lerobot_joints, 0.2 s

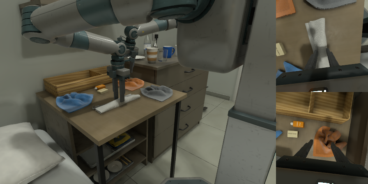R joints 85 32 -100 100 -111 74 -108, 663 -147 863, 24 0 -97, 0 -100 0, 81. L joints 81 24 -109 114 72 -73 5, 484 65 794, 1 0 -100, -100 0 -1, 39. Torso joints 716. Base. Camera -176 597 1160, 65 -67 -37, -72 -70 -1
{"right_j1.pos": 84.5, "right_j2.pos": 32.4, "right_j3.pos": -99.8, "right_j4.pos": 100.1, "right_j5.pos": -110.7, "right_j6.pos": 73.5, "right_j7.pos": -108.0, "right_grip.pos": 63, "left_j1.pos": 81.3, "left_j2.pos": 24.1, "left_j3.pos": -108.7, "left_j4.pos": 114.4, "left_j5.pos": 71.8, "left_j6.pos": -73.5, "left_j7.pos": 4.6, "left_grip.pos": 30, "t1.pos": 715.6, "forward.pos": 0.0, "left.pos": 0.0, "turn_left.pos": 0.0}

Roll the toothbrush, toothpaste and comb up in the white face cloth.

{"right_j1.pos": 84.5, "right_j2.pos": 32.4, "right_j3.pos": -99.9, "right_j4.pos": 100.1, "right_j5.pos": -110.7, "right_j6.pos": 73.5, "right_j7.pos": -108.0, "right_grip.pos": 63, "left_j1.pos": 84.1, "left_j2.pos": 24.5, "left_j3.pos": -108.2, "left_j4.pos": 116.6, "left_j5.pos": 73.3, "left_j6.pos": -74.3, "left_j7.pos": 5.7, "left_grip.pos": 28, "t1.pos": 716.0, "forward.pos": 0.0, "left.pos": -0.2, "turn_left.pos": 0.0}
